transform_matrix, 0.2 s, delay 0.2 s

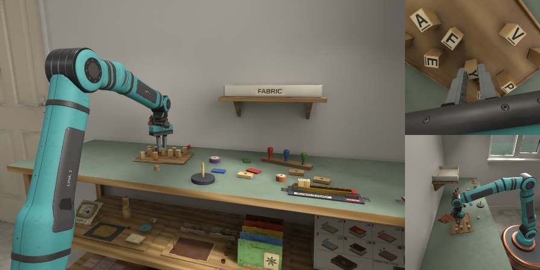R 799 -35 840, 0 0 -100, -81 59 0, 19. Base. Camera -366 -519 1163, 95 22 -20, 23 -97 -1
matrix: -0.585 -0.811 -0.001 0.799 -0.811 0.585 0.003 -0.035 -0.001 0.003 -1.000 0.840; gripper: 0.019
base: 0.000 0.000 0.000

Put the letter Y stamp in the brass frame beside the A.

matrix: -0.592 -0.806 -0.003 0.798 -0.806 0.592 0.003 -0.039 -0.001 0.004 -1.000 0.866; gripper: 0.000
